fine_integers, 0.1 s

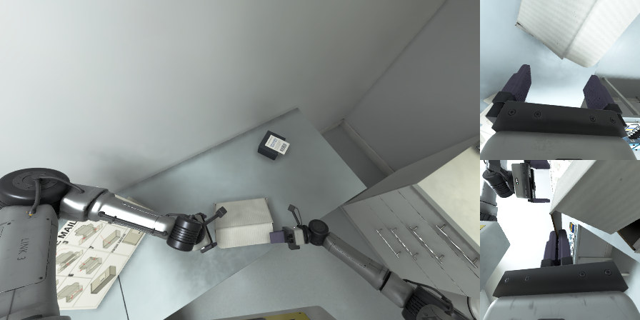R 208 -132 176, 1 100 0, 20 0 -98, 2. L 253 114 228, 3 -16 -99, -94 -34 3, 92. Base. Head -6 66. Camera 219 -6 912, 40 -4 -91, -11 -99 0
20832,-13247,17583,-15622,-1550,-1665,186,25266,11355,22752,24731,-17373,1768,9178,0,0,0,-1062,11530

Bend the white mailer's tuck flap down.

21021,-13268,16485,-15486,-3066,-3308,50,25559,7825,22558,22887,-19625,-359,9178,-4,3,-2,-1037,11515
